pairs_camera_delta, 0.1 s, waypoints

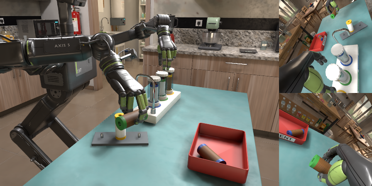R -17 68 592, 4 97 24, 70 15 -70, 32, tips 16 21 124, 24 67 126, 6 68 125, -10 43 56, -22 42 51. L 113 -133 1001, -2 94 35, -20 -35 92, 74, tips 15 -2 124, 23 -91 126, 6 -92 125, -10 -40 64, -22 -40 58. Base. Camera 432, 1 -94 -35

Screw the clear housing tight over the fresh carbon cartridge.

R: position x=+9 y=+33 z=-30 rotation rx=-1.4 ry=+11.2 rz=+2.5 grip=-14 thumb thumb_x=+2 thumb_y=+17 thumb_z=-3 index index_x=-1 index_y=-9 index_z=-3 middle middle_x=+0 middle_y=-6 middle_z=-2 ring ring_x=+0 ring_y=+0 ring_z=+0 little little_x=+1 little_y=-1 little_z=+1 | L: position x=+4 y=-6 z=+6 rotation rx=-0.3 ry=+10.9 rz=+3.6 thumb thumb_x=+1 thumb_y=+0 thumb_z=+0 index index_x=+0 index_y=-1 index_z=+0 middle middle_x=+0 middle_y=-1 middle_z=+0 ring ring_x=+0 ring_y=+0 ring_z=+2 little little_x=+1 little_y=+0 little_z=+1 | base forward=+0 left=+0 turn_left=+0.0
